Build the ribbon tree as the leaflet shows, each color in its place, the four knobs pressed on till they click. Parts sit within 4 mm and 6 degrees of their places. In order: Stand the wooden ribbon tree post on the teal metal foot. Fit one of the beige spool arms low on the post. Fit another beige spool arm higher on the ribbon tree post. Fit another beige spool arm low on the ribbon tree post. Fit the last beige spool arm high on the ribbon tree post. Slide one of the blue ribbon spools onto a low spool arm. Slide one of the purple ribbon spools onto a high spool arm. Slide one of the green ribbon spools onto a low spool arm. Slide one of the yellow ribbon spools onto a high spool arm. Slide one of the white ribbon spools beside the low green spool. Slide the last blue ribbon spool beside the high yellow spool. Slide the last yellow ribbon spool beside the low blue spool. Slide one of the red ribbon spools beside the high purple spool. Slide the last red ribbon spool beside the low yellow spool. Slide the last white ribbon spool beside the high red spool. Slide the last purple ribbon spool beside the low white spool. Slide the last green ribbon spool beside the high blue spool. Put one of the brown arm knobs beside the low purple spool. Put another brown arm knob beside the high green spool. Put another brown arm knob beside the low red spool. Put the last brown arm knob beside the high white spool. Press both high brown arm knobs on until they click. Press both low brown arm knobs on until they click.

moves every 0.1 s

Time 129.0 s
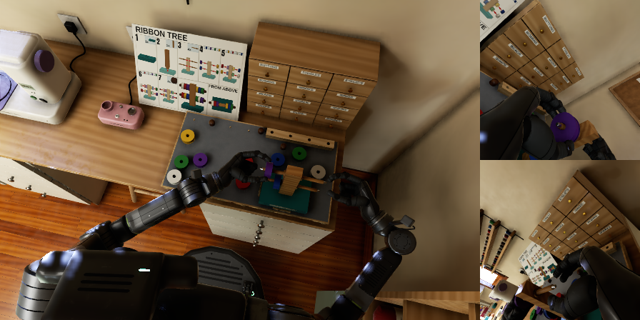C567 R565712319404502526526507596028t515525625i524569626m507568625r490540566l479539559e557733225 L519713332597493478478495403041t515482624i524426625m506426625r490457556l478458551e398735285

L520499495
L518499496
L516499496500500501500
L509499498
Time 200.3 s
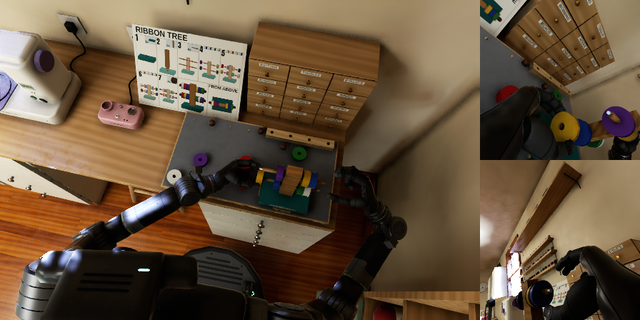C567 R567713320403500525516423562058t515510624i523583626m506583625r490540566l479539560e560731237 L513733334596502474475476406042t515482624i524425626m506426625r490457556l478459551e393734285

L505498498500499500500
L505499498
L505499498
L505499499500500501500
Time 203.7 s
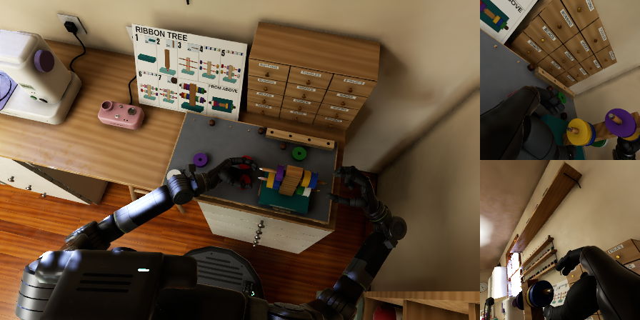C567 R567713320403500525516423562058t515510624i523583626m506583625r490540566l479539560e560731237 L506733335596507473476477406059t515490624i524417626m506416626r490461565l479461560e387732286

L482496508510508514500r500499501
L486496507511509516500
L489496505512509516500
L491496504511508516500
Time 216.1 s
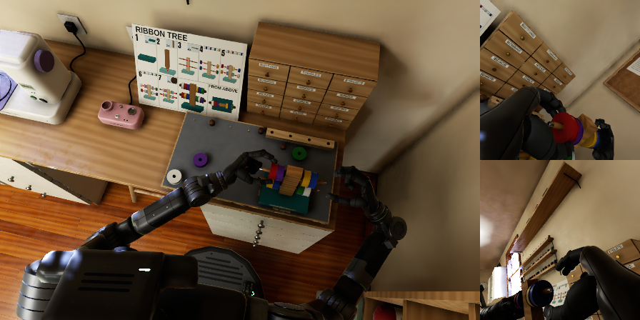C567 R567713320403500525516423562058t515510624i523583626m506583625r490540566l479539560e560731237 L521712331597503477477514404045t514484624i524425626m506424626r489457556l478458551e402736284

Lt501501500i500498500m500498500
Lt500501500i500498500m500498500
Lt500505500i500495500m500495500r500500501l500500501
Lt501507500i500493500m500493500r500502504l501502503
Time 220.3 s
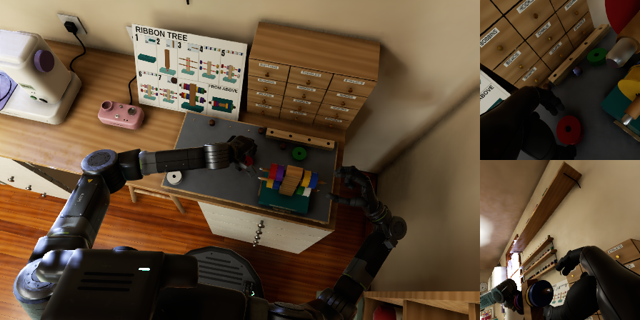C567 R567713320403500525516423562058t515510624i523583626m506583625r490540566l479539560e560731237 L504748354508600495447500415058t515490624i524417626m506417626r490460566l478460559e408698325

L500517499
L499511499
hold
hold
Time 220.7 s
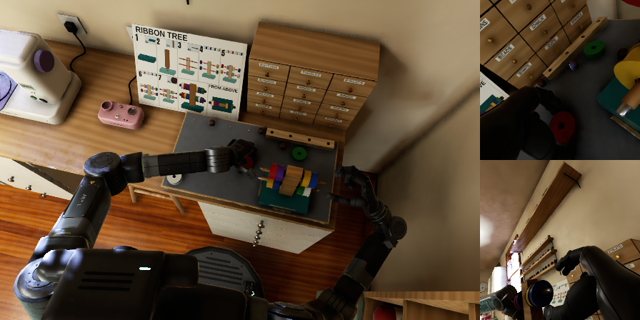C567 R567713320403500525516423562058t515510624i523583626m506583625r490540566l479539560e560731237 L504753354508600495446500416058t515490624i524417626m506417626r490460566l478460559e408700324

hold
Lt500497500i500503500m501503500
Lt500495500i500505500m501505500
Lt500495500m500505500
Lt500496500i500505500m500506500
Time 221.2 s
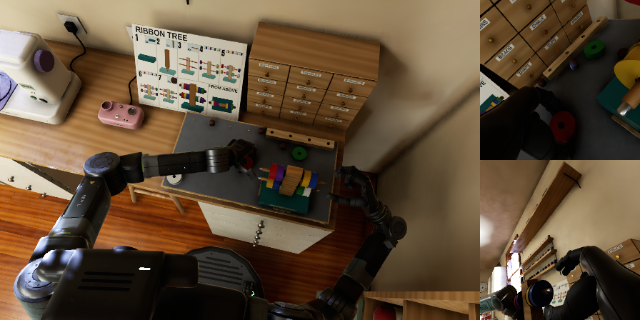C567 R567713320403500525516423562058t515510624i523583626m506583625r490540566l479539560e560731237 L504753354508600495447500415050t515486624i524421626m507421626r490460566l478460559e408700324

Lt500496500i500505500m500506500
Lt500496500i500506500m500506500
Lt500501500i500502500m500501500
Lt501490499i499504499m500505498r500500499l501500499
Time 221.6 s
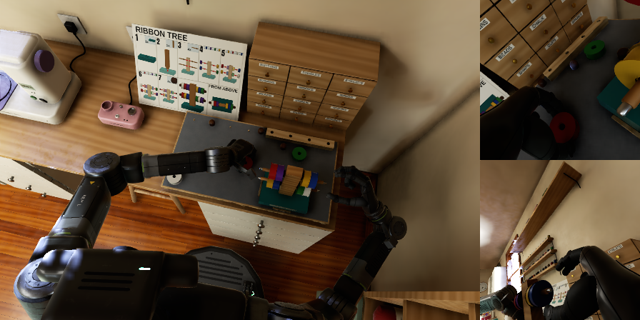C567 R567713320403500525516423562058t515510624i523583626m506583625r490540566l479539560e560731237 L504753354508600495447500415046t515486625i524425626m506425626r490460566l478460559e408700324

Lt501478496i499509498m500510497r500500497l501500498
Lt502469492i499513497m499514495
L499497500i499513497r500500497l501500497
L499488500t502470492i498515497m499516495r500500497
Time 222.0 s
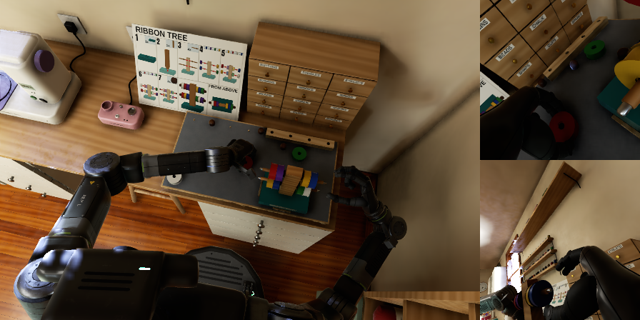C567 R567713320403500525516423562058t515510624i523583626m506583625r490540566l479539560e560731237 L504753354508600495447500415042t515482624i524426625m506425625r490460563l479460556e408700324

L499479499500500499500l500500498
L499477498497500496500r500500497l500500498
L498481497494499492500
L498486495490498488500r500499497l500499498
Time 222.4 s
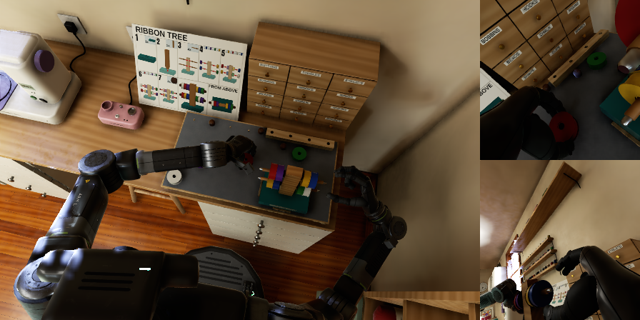C567 R567713320403500525516423562058t515510624i523583626m506583625r490540566l479539560e560731237 L504745353515598490447499415042t515482624i524426625m506426625r490460560l479460554e406698325

L498490492489497485500
L498492490488497483500
L498494489487496483500r500499498l500499498e479511491
L498495489487496483500e480511490
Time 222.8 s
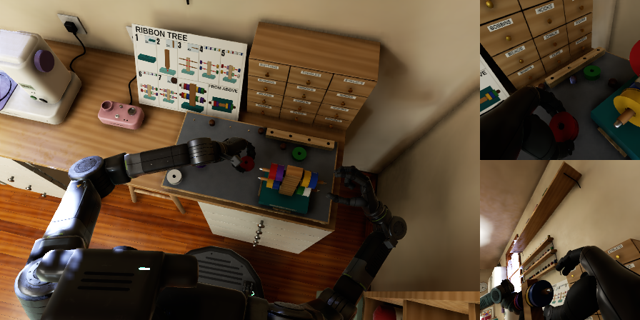C567 R567713320403500525516423562058t515510624i523583626m506583625r490540566l479539560e560731237 L505742349536590476451496413042t515482624i524426625m506426625r490459557l478459552e398702322

L498496490488495483500
L497497489488495483500r500499499
L497496489488495483500
L497497489488495483500
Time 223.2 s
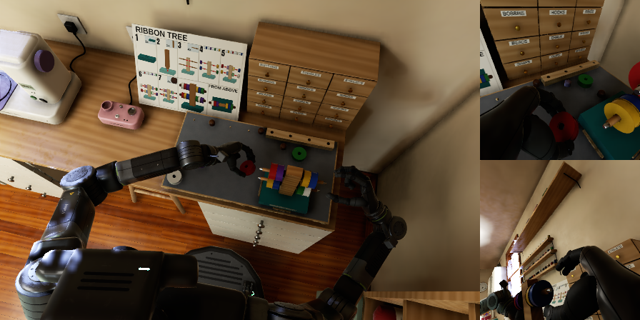C567 R567713320403500525516423562058t515510624i523583626m506583625r490540566l479539560e560731237 L505740345557575465455493411042t515482624i524426625m506426625r490458556l478458551e392708317

L498497490488494483500
L498497490489494483500
L498497490489493483500
L498497490489493483500
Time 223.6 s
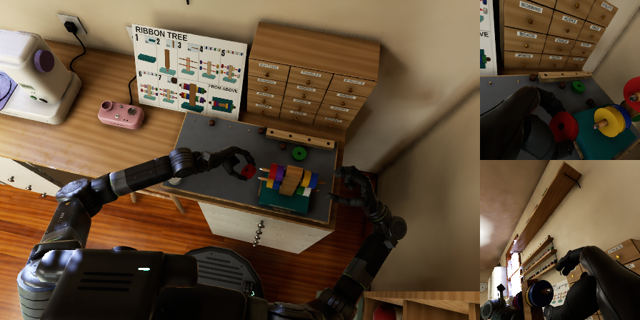C567 R567713320403500525516423562058t515510624i523583626m506583625r490540566l479539560e560731237 L505739341574555461461488409042t515482624i524426625m506426625r490458556l478458551e386714310

L498496490489493483500
L499496491489493483500
L498496492490493483500
L498497492490492483500
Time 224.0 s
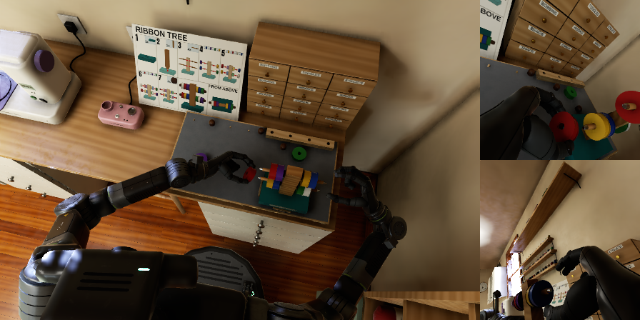C567 R567713320403500525516423562058t515510624i523583626m506583625r490540566l479539560e560731237 L506737338587531463466483407042t515482624i524426625m506426625r490458556l478458551e384721302

L498497492491492483500
L499496493491492482500
L500495494491492482500
L501496495492492483500
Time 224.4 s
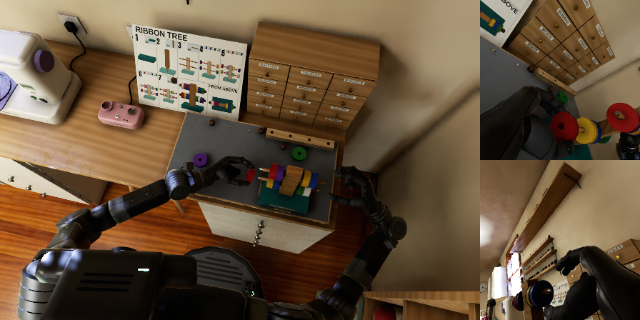C567 R567713320403500525516423562058t515510624i523583626m506583625r490540566l479539560e560731237 L506734336595506470472479406042t515482624i524426625m506426625r490458556l478458551e383727293

L501497495493492485500
L501498497495494488500
L501498498496496491500
L500499499498498495500
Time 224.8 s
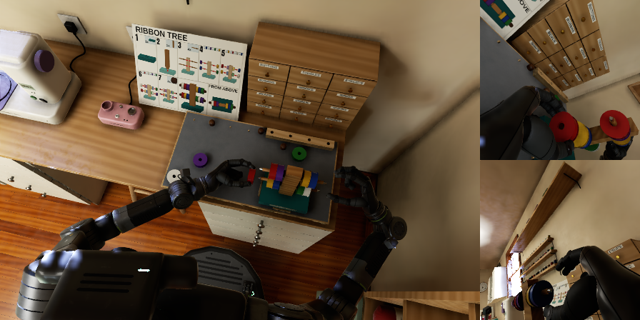C567 R567713320403500525516423562058t515510624i523583626m506583625r490540566l479539560e560731237 L507733335597490477476477406042t515482624i524426625m506426625r490458556l478458551e385731287

hold
hold
hold
L501499500500500499500
L503499500
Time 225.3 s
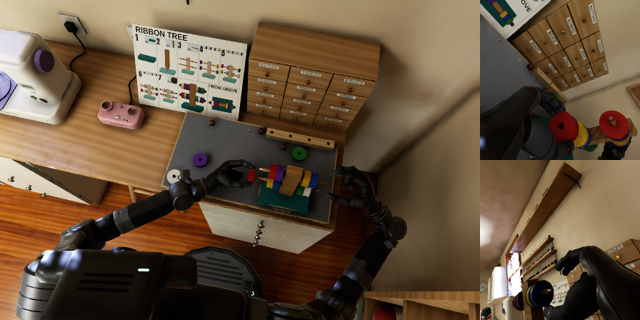C567 R567713320403500525516423562058t515510624i523583626m506583625r490540566l479539560e560731237 L507733334597488478476477406042t515482624i524426625m506426625r490458556l478458551e385732286

L505499500499500499500
L506499500499501499500
L506499499
L505499499
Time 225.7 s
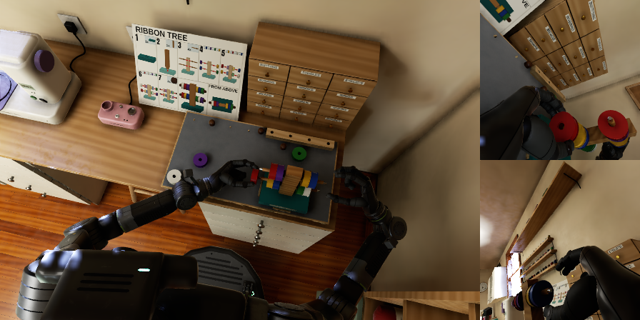C567 R567713320403500525516423562058t515510624i523583626m506583625r490540566l479539560e560731237 L510733334596487477475476406042t515482624i524426625m506426625r490458556l478458551e387732288

L505499498500500499500
L505499499
L505499498500500500500
L505499499
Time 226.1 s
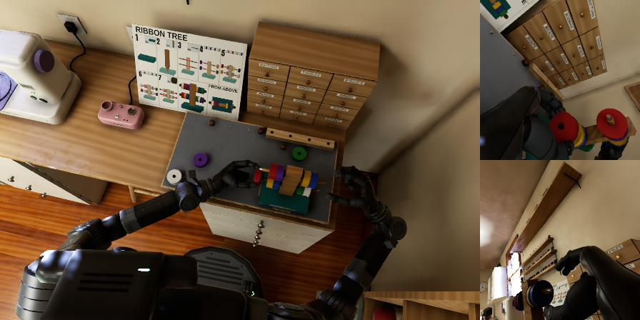C567 R567713320403500525516423562058t515510624i523583626m506583625r490540566l479539560e560731237 L512733334596487477475477406042t515482624i524426625m506426625r490458556l478458551e390733287

L505500498
L505500499
L506499499500500501500
L506498499
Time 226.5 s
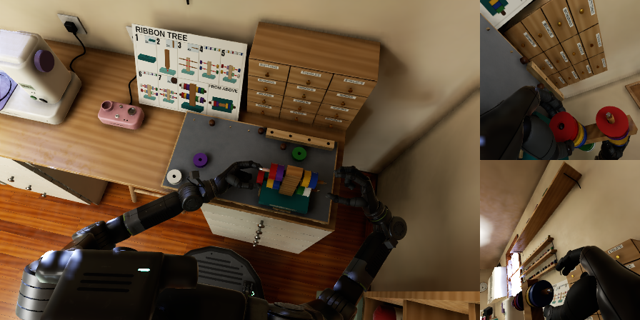C567 R567713320403500525516423562058t515510624i523583626m506583625r490540566l479539560e560731237 L514733333597488477475476406042t515482624i524426625m506426625r490458556l478458551e392734285

L505499498
L505499498
L504499499
L504499499
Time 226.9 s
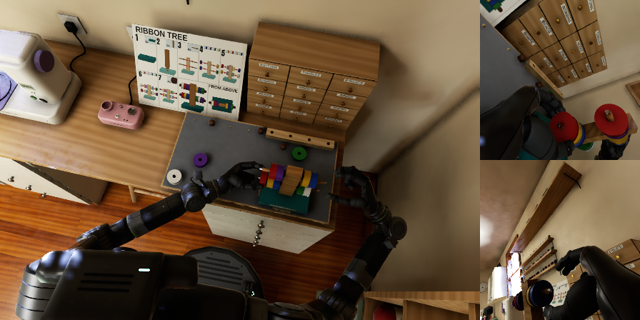C567 R567713320403500525516423562058t515510624i523583626m506583625r490540566l479539560e560731237 L516733333597488477475476406042t515482624i524426625m506426625r490458556l478458551e395735283

hold
hold
hold
L500499500501500500500t501478495i499512498m500512497
Lt500492499i500504499m500504499
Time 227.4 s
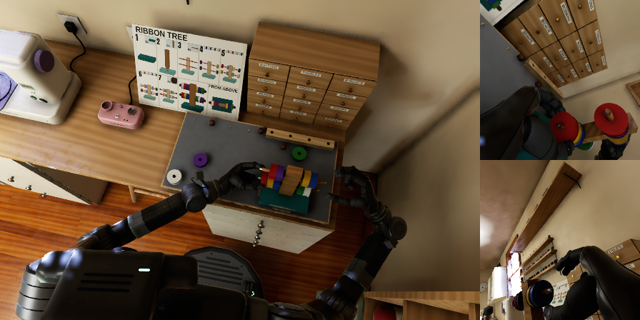C567 R567713320403500525516423562058t515510624i523583626m506583625r490540566l479539560e560731237 L517733332597488477475477406042t515482624i524426625m506426625r490458556l478458551e396736283

Lt500501500i500499500m500499500
Lt500501500m500499500
Lt500501500i500498500m500498500
Lt500502500i500498500m500498500
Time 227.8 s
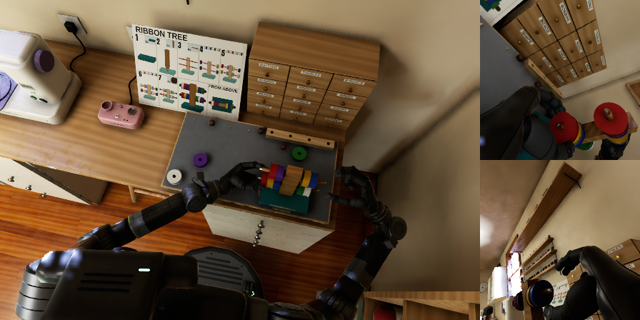C567 R567713320403500525516423562058t515510624i523583626m506583625r490540566l479539560e560731237 L517733332597488477475477406047t514485624i524424625m506423626r490458556l478458551e396736283

Lt501505500i500494500m500494500r500501501l500501501
Lt501506500i500493500m500493500r500503503
Lt500504500m500495500r500502506l501502505
Lt500501500l501501504
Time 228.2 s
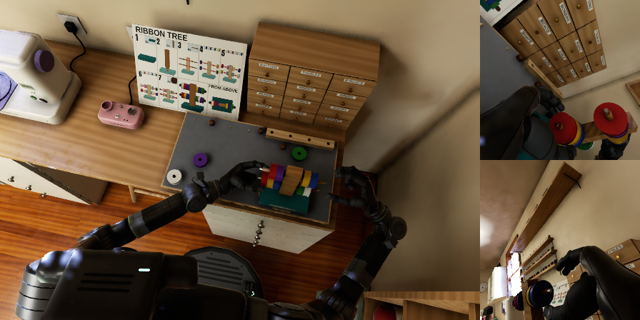C567 R567713320403500525516423562058t515510624i523583626m506583625r490540566l479539560e560731237 L517733332597488477475477406059t515490624i524417625m506417626r490460560l478460554e396736283

L496500501l501502504
L486499504r500500502l500500504
L474499506500500501500r500500502l500500504
L468498507502501504500r500500502
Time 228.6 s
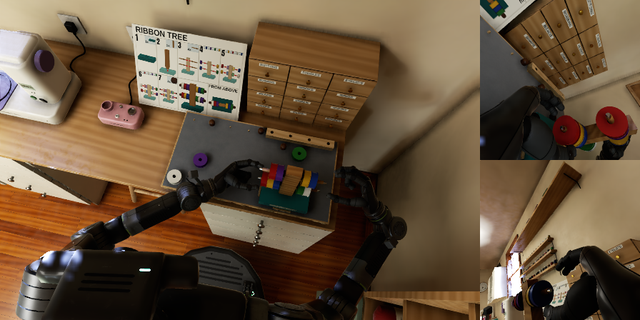C567 R567713320403500525516423562058t515510624i523583626m506583625r490540566l479539560e560731237 L511733334597489477475477406058t515490624i524417625m506417626r490460564l478461559e392734285

L468497505506502507500r500500502
L469494503509503511500r500500502
L469493500511504514500e468483508
L468493498512505516500e466479511
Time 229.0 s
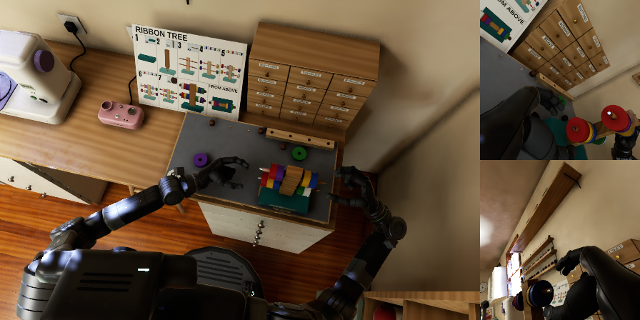C567 R567713320403500525516423562058t515510624i523583626m506583625r490540566l479539560e560731237 L499732334596507473474484405058t515490624i524417625m506417626r490460566l478461560e380729287

L467493498513506517500e464474514
L466495498512507517500e465470514
L466495499512507516500
L467497500511507516500
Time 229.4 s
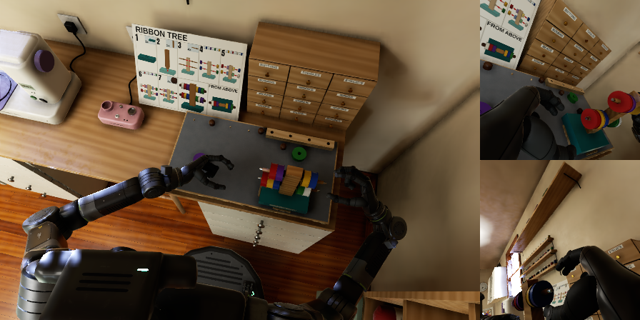C567 R567713320403500525516423562058t515510624i523583626m506583625r490540566l479539560e560731237 L486731334589533469469494405058t515490624i524417625m506417626r490460566l478461560e366718292

L467498501512508516500
L468499501511508516500
L469500502511509516500
L470501502511509516500
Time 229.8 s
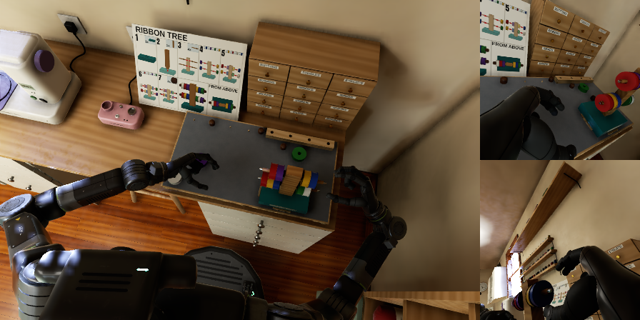C567 R567713320403500525516423562058t515510624i523583626m506583625r490540566l479539560e560731237 L474732334576556466460500409058t515490624i524417625m506417626r490460566l478461560e356705296

L470502503511509516500
L471503503511509516500
L473504504511509515500
L474505504511510515500
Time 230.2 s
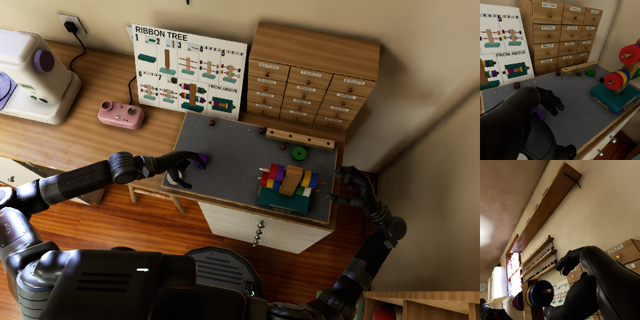C567 R567713320403500525516423562058t515510624i523583626m506583625r490540566l479539560e560731237 L462734336559574468449504414058t515490624i524417625m506417626r490460566l478461560e350695298

L475506505511510515500
L476507506511510516500
L477508506512511515500
L479509506511511515500
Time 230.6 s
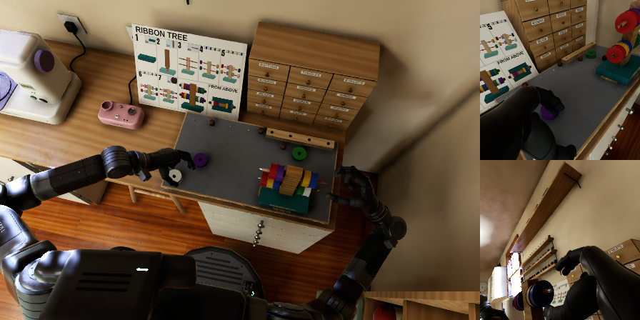C567 R567713320403500525516423562058t515510624i523583626m506583625r490540566l479539560e560731237 L452738338538589474436505423058t515490624i524417625m506417626r490460566l478461560e348689299

L480510506511511514500
L483510507511511514500
L484511506512511514500
L488509505511511513500
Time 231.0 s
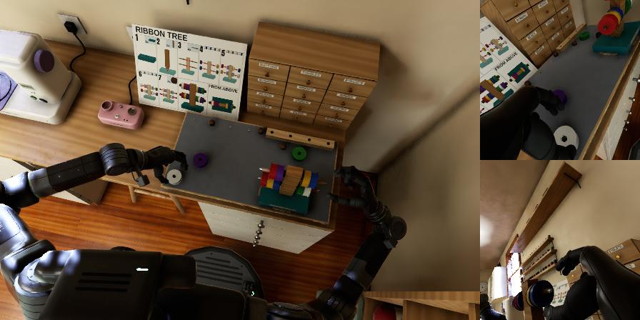C567 R567713320403500525516423562058t515510624i523583626m506583625r490540566l479539560e560731237 L445742341518597484425503434058t515490624i524417625m506417626r490460566l478461560e347687300

L491508504510510512500
L495506503508508509500
L497504502507506507500
hold
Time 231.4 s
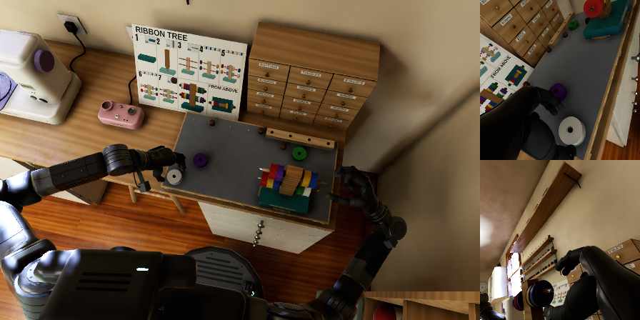C567 R567713320403500525516423562058t515510624i523583626m506583625r490540566l479539560e560731237 L443745342505600493419500442058t515490624i524417625m506417626r490460566l478461560e348687301

hold
hold
L500508499
L500517499
L500521499
